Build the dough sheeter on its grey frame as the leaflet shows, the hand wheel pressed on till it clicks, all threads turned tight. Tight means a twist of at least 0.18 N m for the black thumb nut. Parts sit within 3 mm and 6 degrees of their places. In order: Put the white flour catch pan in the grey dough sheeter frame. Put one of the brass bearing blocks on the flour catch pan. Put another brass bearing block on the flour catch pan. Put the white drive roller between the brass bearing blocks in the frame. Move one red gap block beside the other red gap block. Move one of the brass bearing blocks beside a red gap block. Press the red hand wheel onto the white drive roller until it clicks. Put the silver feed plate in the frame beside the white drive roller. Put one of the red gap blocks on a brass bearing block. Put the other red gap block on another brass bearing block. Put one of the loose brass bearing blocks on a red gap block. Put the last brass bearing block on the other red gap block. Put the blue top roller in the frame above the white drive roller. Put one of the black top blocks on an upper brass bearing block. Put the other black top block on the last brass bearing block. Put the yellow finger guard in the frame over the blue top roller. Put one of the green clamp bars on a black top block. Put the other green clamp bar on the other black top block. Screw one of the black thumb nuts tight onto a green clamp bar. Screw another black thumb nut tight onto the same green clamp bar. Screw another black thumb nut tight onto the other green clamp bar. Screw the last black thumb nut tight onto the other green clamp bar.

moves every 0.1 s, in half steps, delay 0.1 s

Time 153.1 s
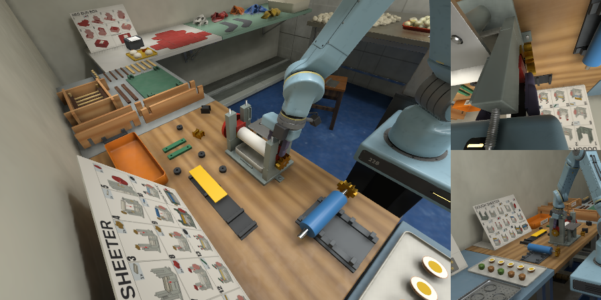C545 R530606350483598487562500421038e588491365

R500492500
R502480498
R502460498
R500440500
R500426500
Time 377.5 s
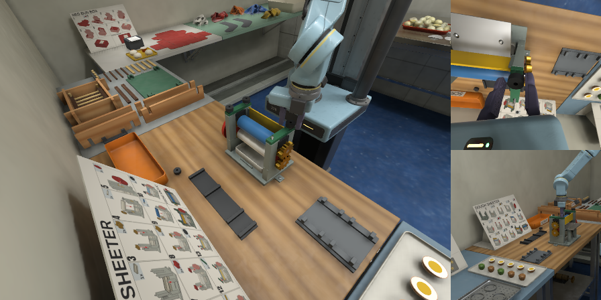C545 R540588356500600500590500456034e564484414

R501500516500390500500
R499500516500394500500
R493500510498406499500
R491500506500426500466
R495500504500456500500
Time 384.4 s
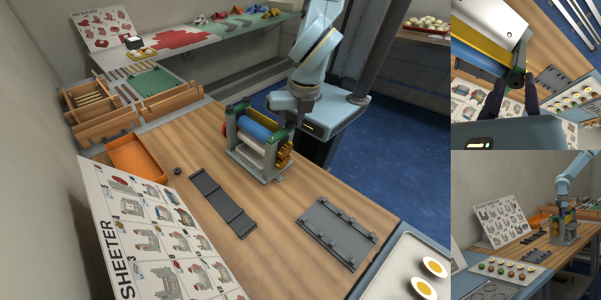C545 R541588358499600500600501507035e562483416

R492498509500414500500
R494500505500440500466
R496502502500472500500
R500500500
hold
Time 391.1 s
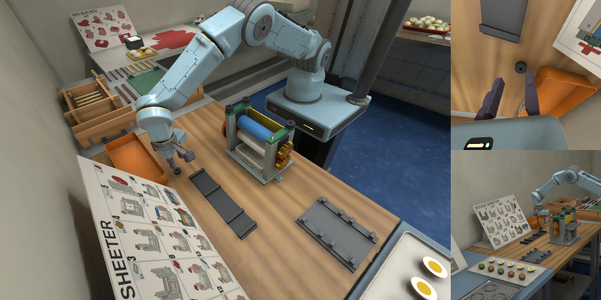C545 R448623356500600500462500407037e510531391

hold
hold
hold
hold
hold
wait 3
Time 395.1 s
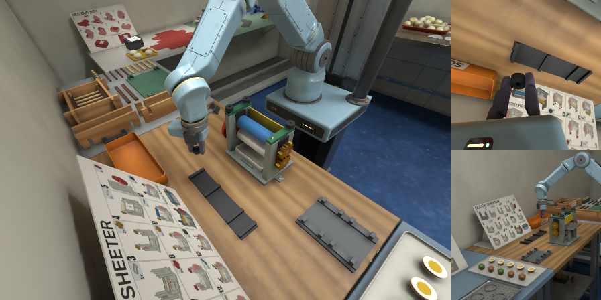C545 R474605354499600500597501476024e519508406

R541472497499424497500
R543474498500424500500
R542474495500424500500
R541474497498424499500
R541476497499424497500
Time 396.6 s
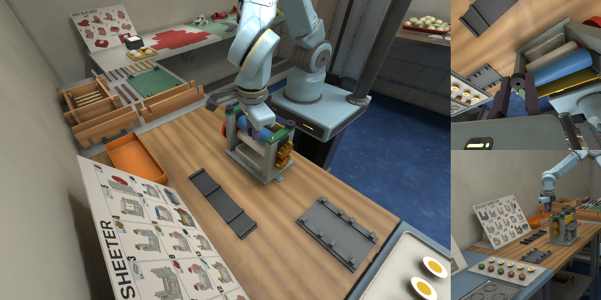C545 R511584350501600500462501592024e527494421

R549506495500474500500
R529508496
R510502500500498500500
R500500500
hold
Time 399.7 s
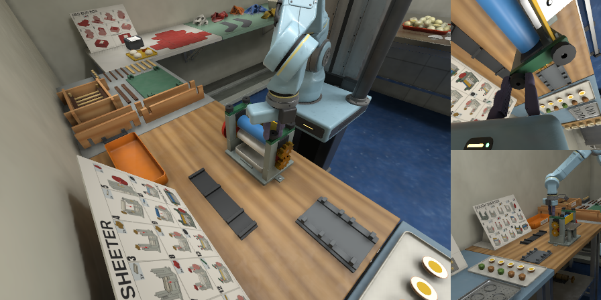C545 R526588348500600499599500511023e546489412

R496504488502612501500
R494504488502614501500
R492504490502614501500
R491504492502618501500
R489504495502616501500
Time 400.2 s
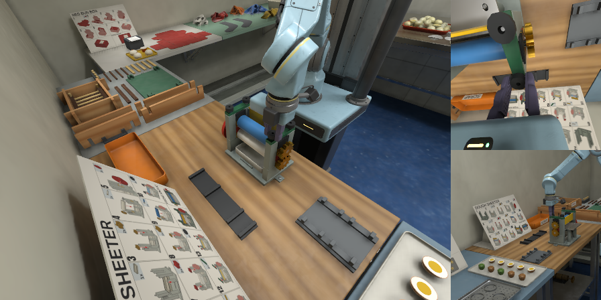C545 R525588345500600500558500418023e552490407

R488504496502618501500
R488504499502620501500
R487504501502618501500
R489504505503618499500
R490504508503618499500
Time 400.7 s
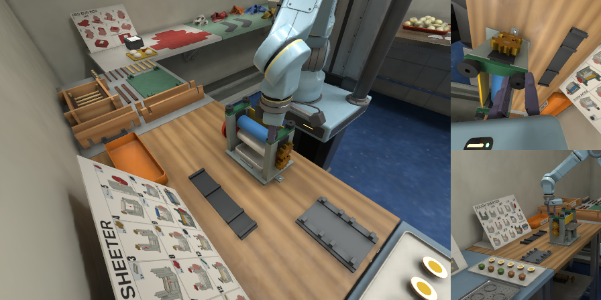C545 R522588345501600500453500412023e557491403

R492504509503618499500
R495504511503616499500
R496504512503616499500
R499504512504620498500
R502504511504618498500
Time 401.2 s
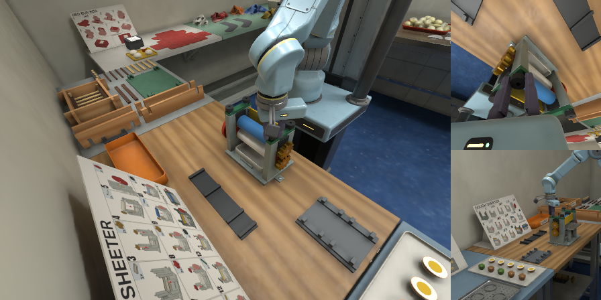C545 R520588347500600499400500502023e565491399

R505504511503618499500
R506504509503604499500
R507504507503588499500e548518470
R505504503501556498500e542518471
hold
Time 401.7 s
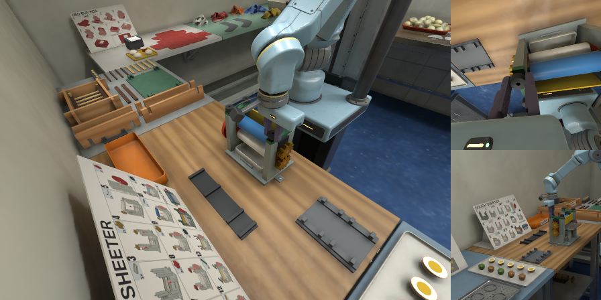C545 R521588350500600499442501582023e575494394

hold
R503504499500500500511
hold
Re507508493
R501502498
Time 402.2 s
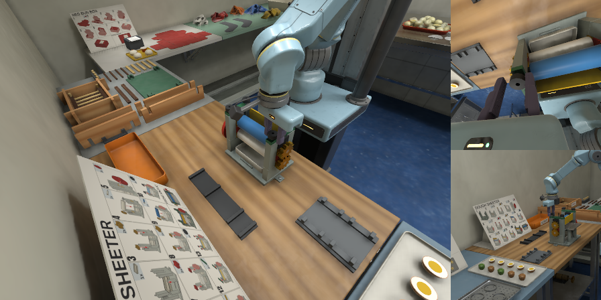C545 R521588350500600499445501584034e578495393

R501500498501498498500
R497498498500468500500e493498500
R489496498498432499500
R490494493498408499500
R491496489498390499500
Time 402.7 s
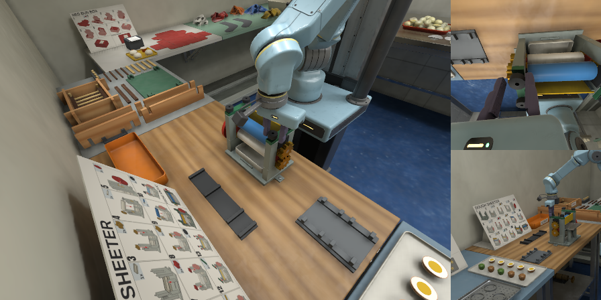C545 R520588350501600500420501561034e577495393

R496500485498386499500
R496500485498384499500
R500500486498386499500
R505500486498386499500
R509500487500386500500
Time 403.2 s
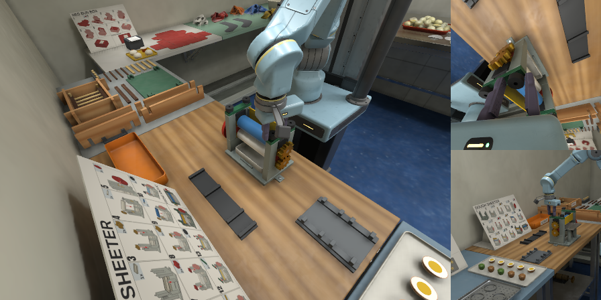C545 R520588346501600500409501458034e566493397

R512500489500384500500
R513500492498386499500
R513500495498384499500
R514500500500386500500
R515500503500388500500
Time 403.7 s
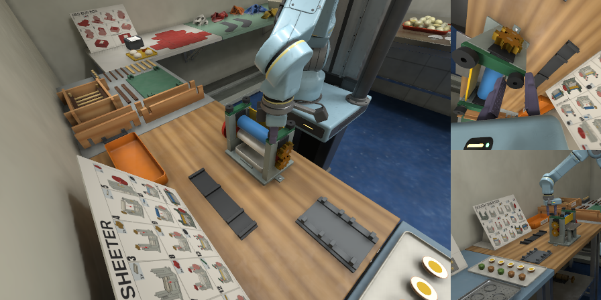C545 R523588343500600501497501400034e559491401

R514500505498384499500
R514500507498386499500
R512500511500384500500
R508500513500386500500
R504500515501388498500
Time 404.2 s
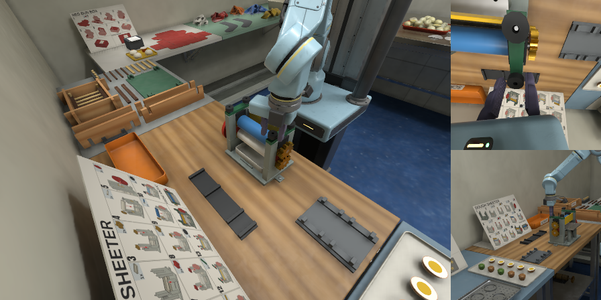C545 R526588345499600500588501452034e554489406

R501500516501390498500
R498500513498390499500
R495500514498392499500
R494500513500392500500
R490500510500392500500
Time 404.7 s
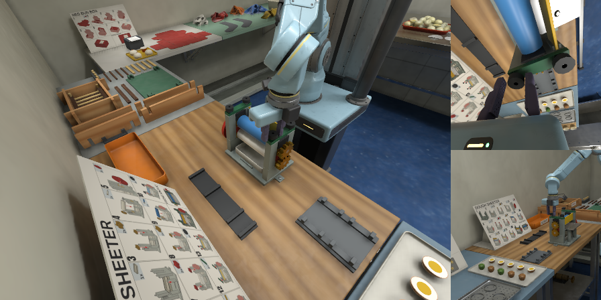C545 R526588349499600500585501553034e547488412

R490500508499400497500
R489500502499412497500
R491500499500436500466
R496500499500470500500
hold
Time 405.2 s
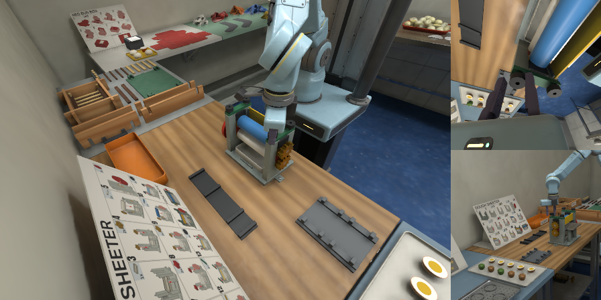C545 R524588350500600500523500597029e541489416

hold
hold
hold
R502500501500520500500
R506500499500554500500
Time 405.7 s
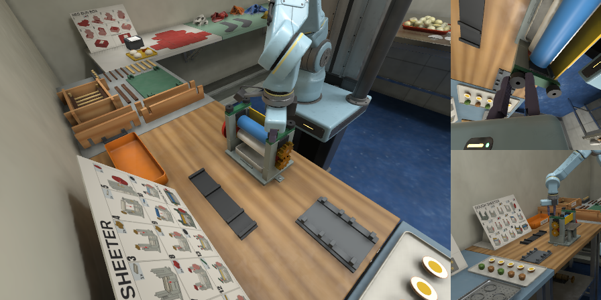C545 R524587350500600499527501596024e541489416

R508500496502582501500
R507500493502598501500
R507500493499604502500
R504500491499606502500
R502500489502608501500
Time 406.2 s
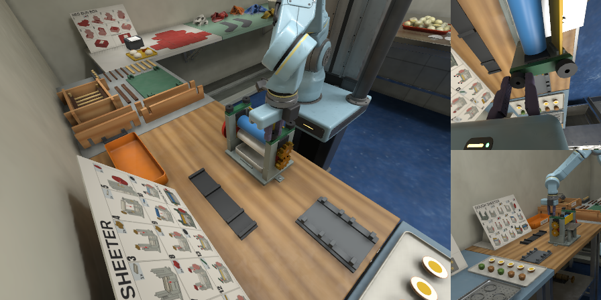C545 R526588349500600499588501547023e546488413

R501500488502610501500
R500500490501612503500
R498500489501614503500
R495500489502616501500
R492500490502616501500
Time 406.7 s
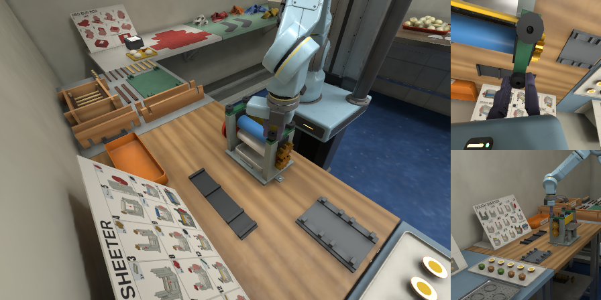C545 R525588346500600500584500446023e552489408

R490500493502616501500
R489500495502614501500
R489500498502612501500
R488500499503614499500
R489500502503614499500
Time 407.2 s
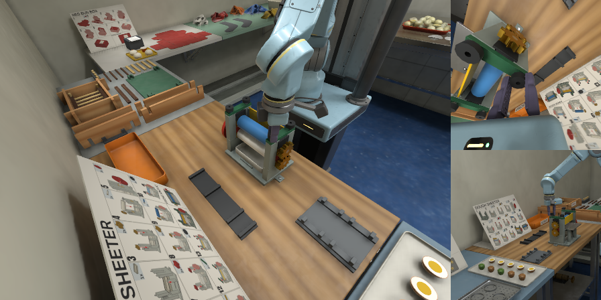C545 R523588344500600500489500401023e558490403

R489500505503614499500e531508480
R491500506503614499500
R494500508503616499500
R496500509503614499500
R498500511501614498500
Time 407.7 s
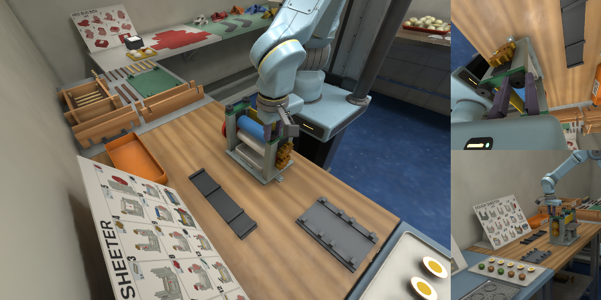C545 R520588347500600500403500475023e568492397

R500500510501616498500
R503500509501616498500
R506500509500610500500
R505500506500598500500
R507500505501582498500e538518477
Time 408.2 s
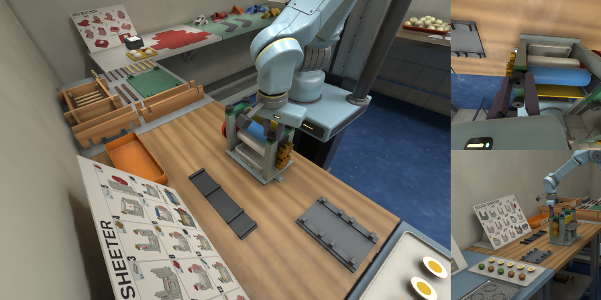C545 R521588349501600499424501565023e575494394

R503500502501546498500
hold
hold
R500500500500500500511
hold
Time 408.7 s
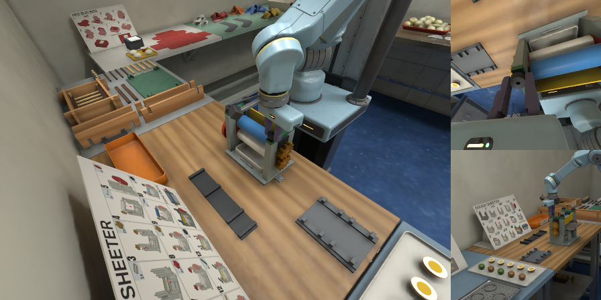C545 R521588350501600499446501584023e581497391

hold
hold
R498500499500490500500
R494500498500462500500
R491500496500434500500
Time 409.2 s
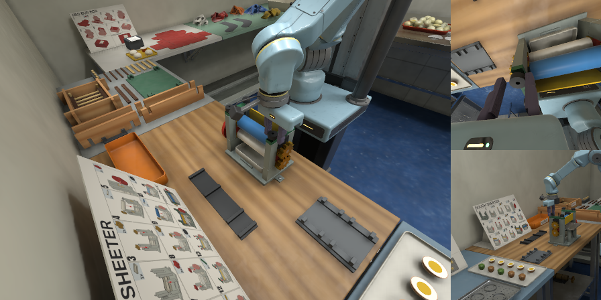C545 R521588350501600499441501580034e580497391

R490500493500412500500
R492498490498396499500
R495500489498392499500
R499500487498394499500
R503500485500394500500
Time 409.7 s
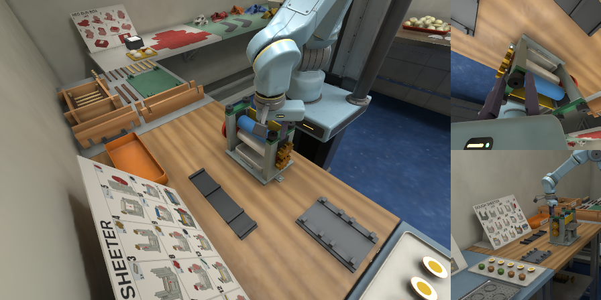C545 R519588347501600500400501503034e571494395

R503500485500394500500
R506500487498392499500
R508500491498394499500
R512500494498392499500
R512500494500392500500
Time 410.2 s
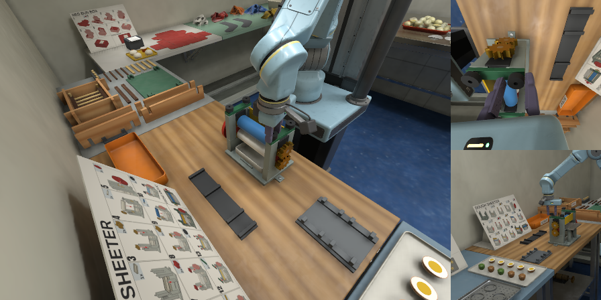C545 R521588344501600501446501416034e563492399

R512500496500394500500
R516500499498394499500
R515500503498392499500
R513500506500390500500
R512500508500392500500
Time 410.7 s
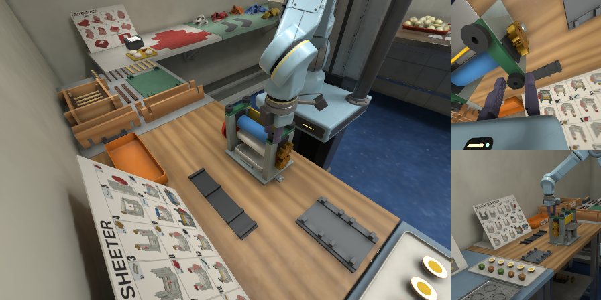C545 R525588344500600500544500410034e557491403

R510500510500392500500
R508500513500392500500
R505500513501392498500
R503500514499392497500
R498500513498396499500
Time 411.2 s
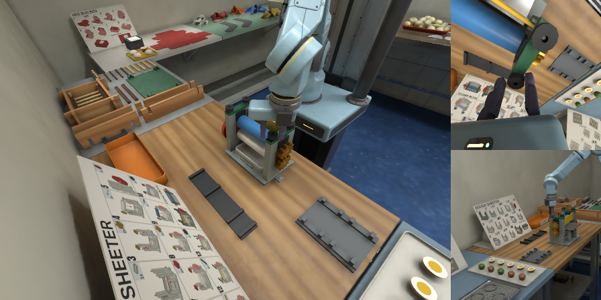C545 R527588347500600501600500493034e552489408

R495500511500410500500
R493500507500428500466
R495500504500460500500
hold
hold
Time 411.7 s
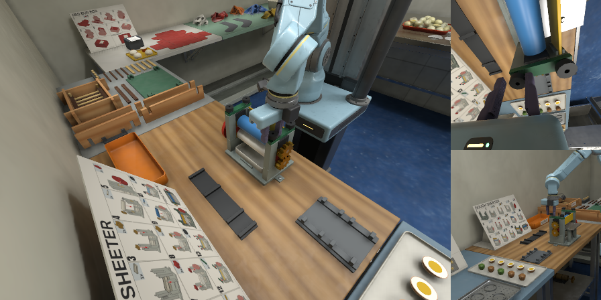C545 R526588349499600500584501554034e547489412

hold
hold
hold
hold
R501500498500508500500
